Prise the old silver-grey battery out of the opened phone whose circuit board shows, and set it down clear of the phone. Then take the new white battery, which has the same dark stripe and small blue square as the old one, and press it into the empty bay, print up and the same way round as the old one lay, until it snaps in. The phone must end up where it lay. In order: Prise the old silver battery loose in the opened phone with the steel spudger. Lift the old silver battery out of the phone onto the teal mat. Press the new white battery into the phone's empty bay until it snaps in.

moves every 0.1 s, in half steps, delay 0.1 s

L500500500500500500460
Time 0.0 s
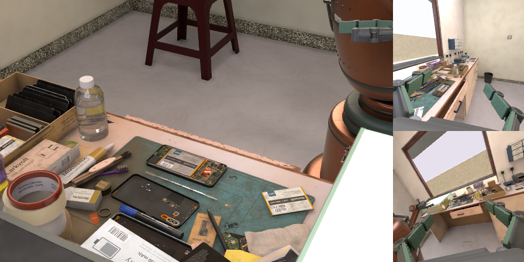C535 R516588644483507402403515518138e576653728 L571603482401507508509530595138e691661504

L490504495501500497460
L476510487500502493460
L453518472499504487460
L431526460500506481460
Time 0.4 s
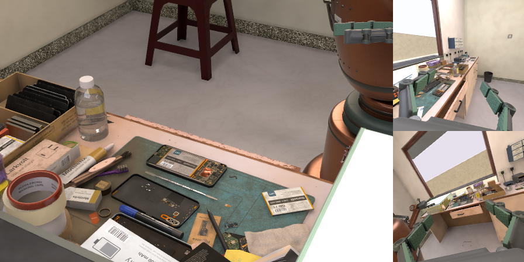C535 R516588644483507402403515518138e576653728 L569604481401509508511530595119e691660502

L415532451499508475460
L402538445500508469460
L397542441499508468460
L393544438498508466460
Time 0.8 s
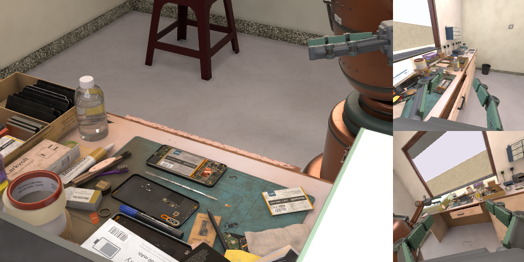C535 R516588644483507402403515518138e576653728 L555609473404523513520528594083e685651486

L391544439498508466460
L390542438498508466460
L390542438501506467460
L390544438499506468460
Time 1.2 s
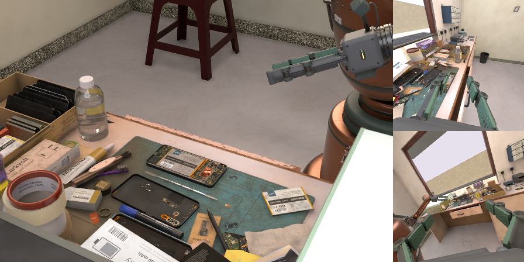C535 R516588644483507402403515518138e576653728 L537616463411541519530523592047e671636468

L390544438499506468500
L391544439498508466500
L390546440498508466500
L391548442498508466500
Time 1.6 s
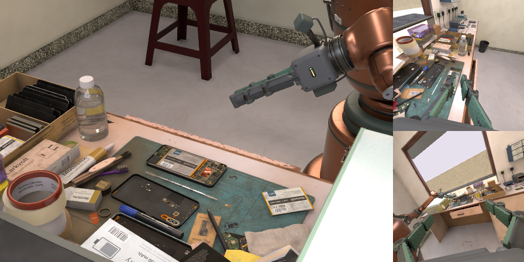C535 R516588644483507402403515518138e576653728 L518624452421557523539516591011e651622457

L400550446498506469500
L414548454498506473500
L426546463498504478500
L437548468499504479500
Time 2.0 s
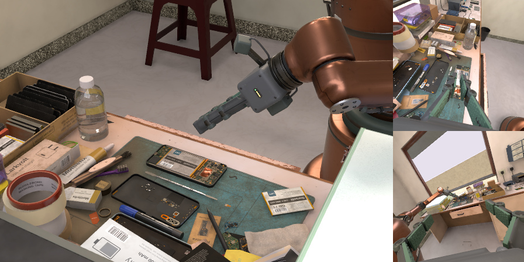C535 R516588644483507402403515518138e576653728 L502633444434570527546509588011e628607453

L443550476498504480500
L450554479499504482500
L454556486499504482500
L461562493500504484500
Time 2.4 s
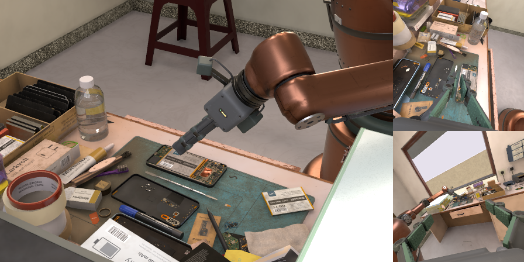C535 R516588644483507402403515518138e576653728 L492641440444577529549504587011e611603454

L465566500498502485500
L475560505
L484546505
L493526504499500498500
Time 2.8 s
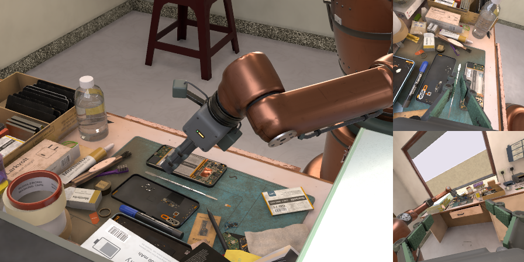C535 R516588644483507402403515518138e576653728 L487652440450582529550500586011e598608457

hold
hold
hold
hold
hold
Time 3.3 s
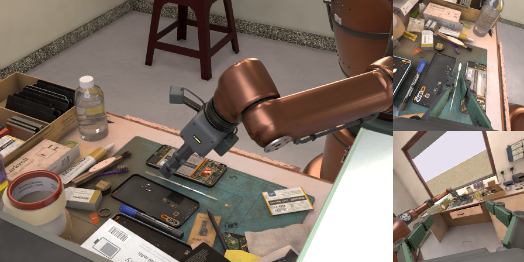C535 R516588644483507402403515518138e576653728 L486654440451582529551500586011e597609458

hold
L502498499
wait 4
L503504501
L504508502
L504512502
L502514503501498502500
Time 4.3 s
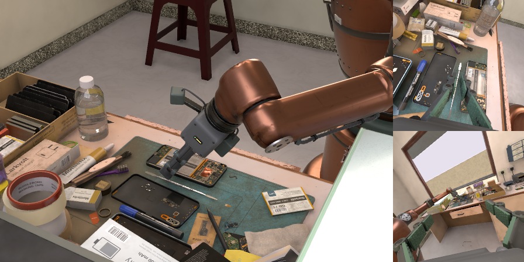C535 R516588644483507402403515518138e576653728 L487655440451582529550500586011e598609458

L502514503
L502514503
L503514501
L500514500
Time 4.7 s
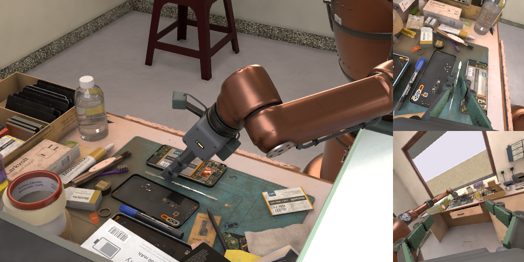C535 R516588644483507402403515518138e576653728 L487657440450582529550500587011e599610458

L500514500
L500514500
L500514500
L501516502
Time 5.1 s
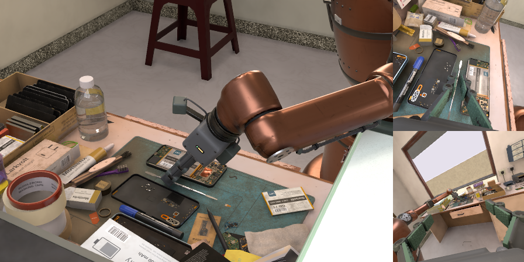C535 R516588644483507402403515518138e576653728 L487660440450582529550500587011e599612458

L500500500
hold
hold
hold
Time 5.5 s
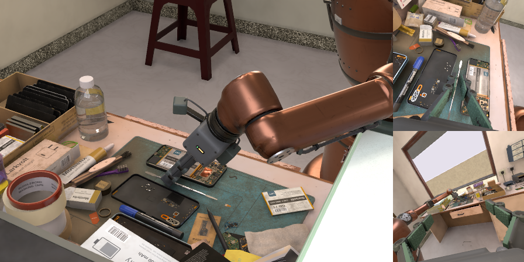C535 R516588644483507402403515518138e576653728 L487660440450582529550500587011e599612458

hold
hold
L503500501500500500494
L503500501500500500494
L503500501500500500494
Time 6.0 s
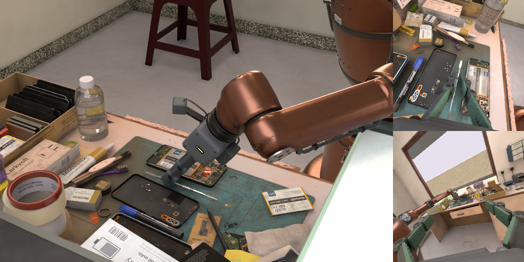C535 R516588644483507402403515518138e576653728 L487660440450582529550500587009e599612458

L500498500500500500493
L500498500
hold
hold
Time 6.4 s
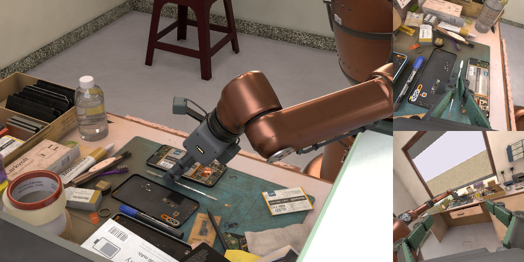C535 R516588644483507402403515518138e576653728 L487660440450582529550500587003e599612458

hold
hold
L500498500
L501492502499500498500
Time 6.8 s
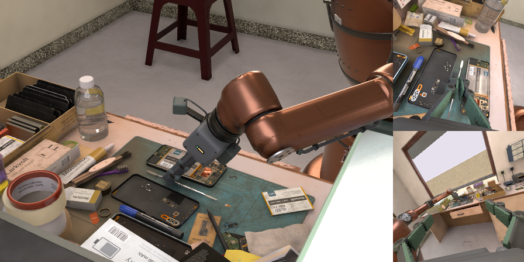C535 R516588644483507402403515518138e576653728 L487660440450582529550500587002e599612458

L499480503496500493500
L500466504492500486500
L503452505487500478500
L509448504481500469500
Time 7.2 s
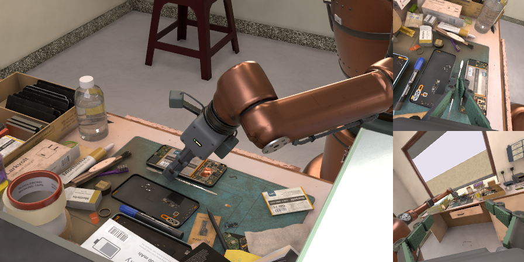C535 R516588644483507402403515518138e576653728 L487656441454585527550500587002e598609458

L517450506478500464500
L526456508478498460500
L531464509477498458500
L532470511476498456500
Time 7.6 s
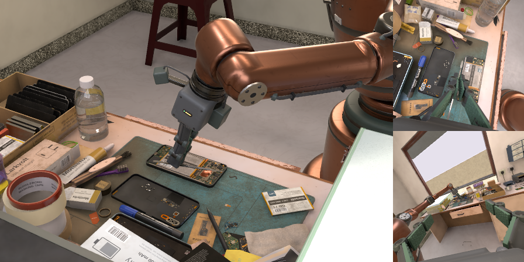C535 R516588644483507402403515518138e576653728 L490649442472595516549500587002e590601460

L531476512476500456500
L529478513476500456500
L527480514476500456500
L526482517474498457500
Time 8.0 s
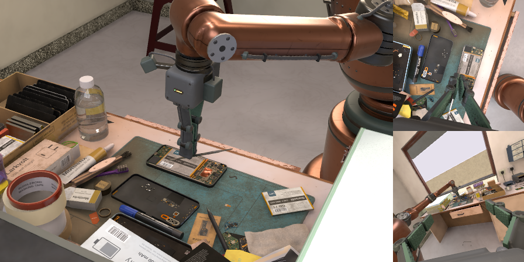C535 R516588644483507402403515518138e576653728 L495645444496600503549499587002e581595465

L525484515474498457500
L524486516474500457500
L522490517477500458500
L520494518478500460500e440480548
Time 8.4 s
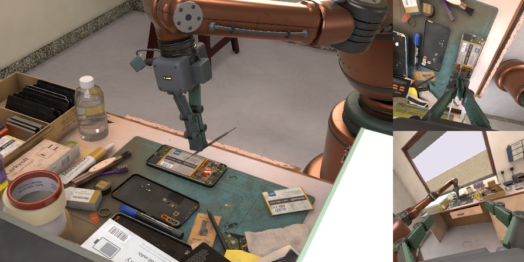C535 R516588644483507402403515518138e576653728 L499642446521597489548500588002e571592471

L516502516480500463500e447476548
L512506512481500469500e451476546
L505512509487500478500e458488539
L503516505491500485500e466498530
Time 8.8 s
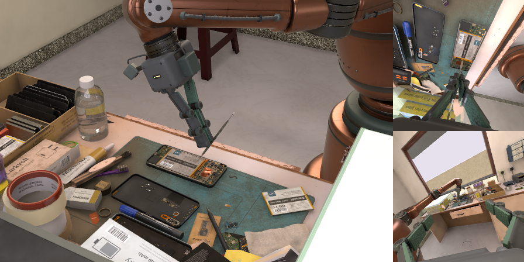C535 R516588644483507402403515518138e576653728 L501643449540589478548500588002e561589479

L499514503495500491500
hold
hold
hold
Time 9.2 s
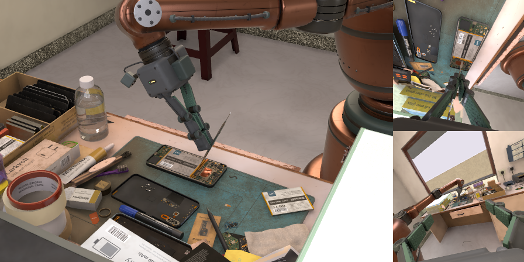C535 R516588644483507402403515518138e576653728 L501645449545586475548500588002e557588483

hold
hold
hold
hold
L501500502
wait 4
L500500500
L500502500
L500506500
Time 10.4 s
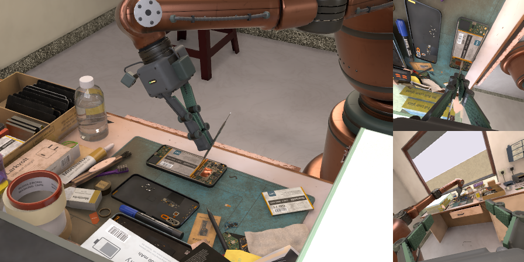C535 R516588644483507402403515518138e576653728 L501645449545586475548500588002e557588483

L500508500
L500510500
L500512500
L500498500
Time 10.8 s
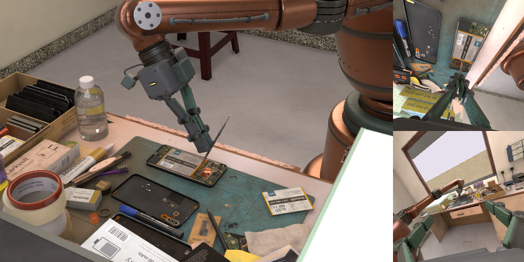C535 R516588644483507402403515518138e576653728 L501646449545586475548500588002e557589483

hold
hold
hold
hold
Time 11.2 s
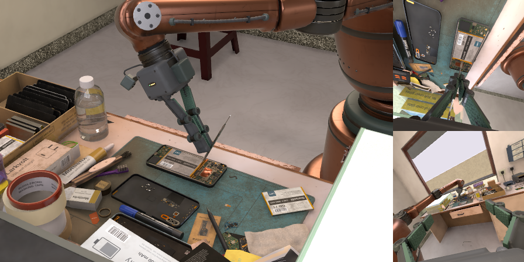C535 R516588644483507402403515518138e576653728 L501646449545586475548500588002e557589483

hold
L498500501
L495500503
L496502505
L496504505
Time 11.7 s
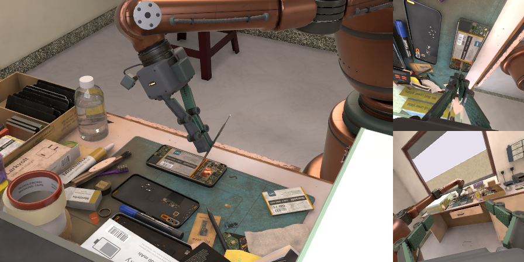C535 R516588644483507402403515518138e576653728 L501646449545586475548500588002e556589484

L498508504501500502500
L498512501502500503500
L500512500504500507500
L502512499506500510500
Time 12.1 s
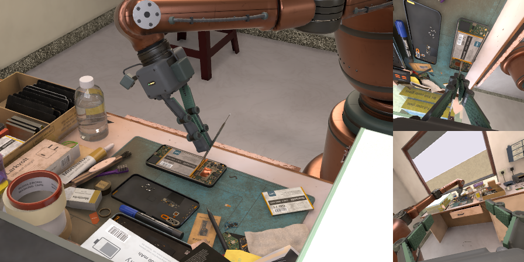C535 R516588644483507402403515518138e576653728 L501646449545586475548501588002e556589484

L502512499
hold
L497512499
hold
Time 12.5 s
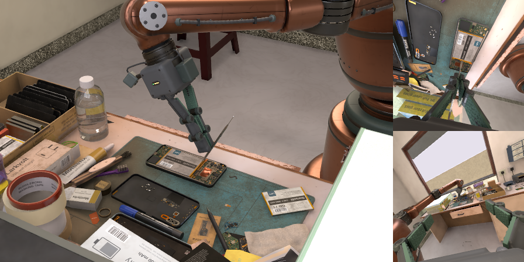C535 R516588644483507402403515518138e576653728 L502646449541588477547501588002e559589481

hold
L499512498504502507500
L502514499507502512500
L505514497509502515500
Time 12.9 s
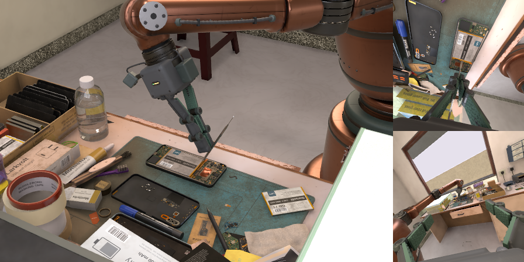C535 R516588645483507402403515518138e576653728 L502646449541588477548500588002e559589481

L505514497509500515500
L501514497507500512500
L498512501
hold
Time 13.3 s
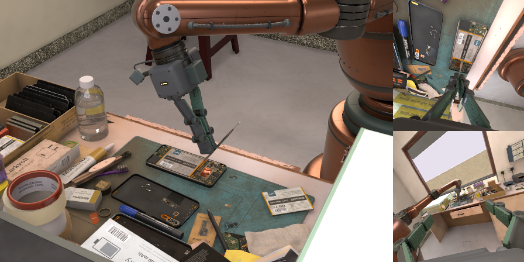C535 R516588644483507402403515517138e576653728 L503647448534592481548500588002e566589475

hold
hold
L500512500505502509500
L502512499508502514500
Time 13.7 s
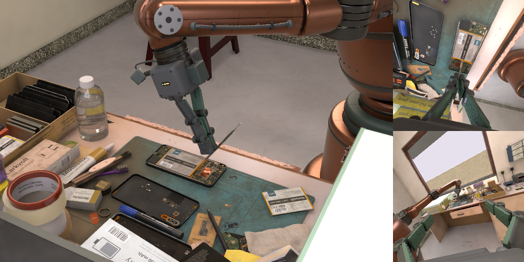C535 R516588644483507402403515518138e576653728 L503647448533592481547500588002e566589475

L502512499508500514500
hold
L497510502
hold
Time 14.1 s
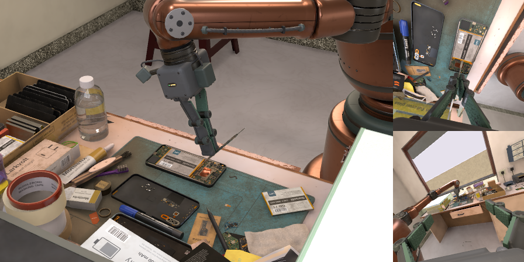C535 R516588644483507402403515518138e576653728 L504647448528595485547500588002e571588471

hold
L500512500505502509500
L502512499509502515500
L503512498
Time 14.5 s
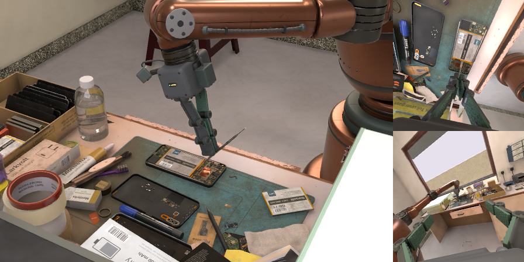C535 R516588645483507402403515518138e576653728 L504647448526595485548500588002e571588471

hold
hold
hold
L498506504
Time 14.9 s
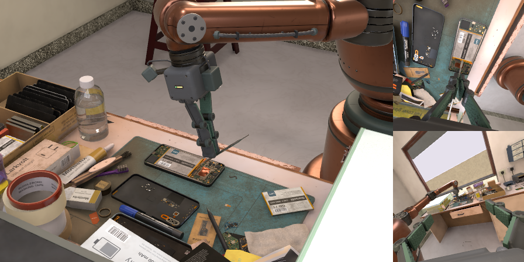C535 R516588644483507402403515518138e576653728 L505648447522597488548500588002e576588468

hold
L498508501503500505500
L502508499506500510500
L505510497510500517500
L510512494512500521500
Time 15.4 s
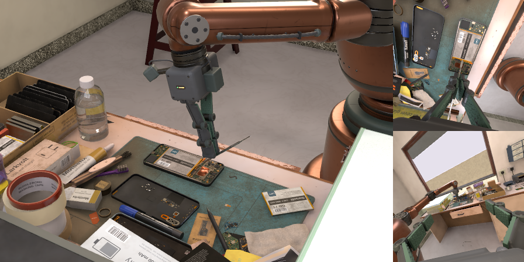C535 R516588644483507402403515518138e576653728 L505648447518598490548500588002e578588467

L510510497510500517500
hold
hold
hold
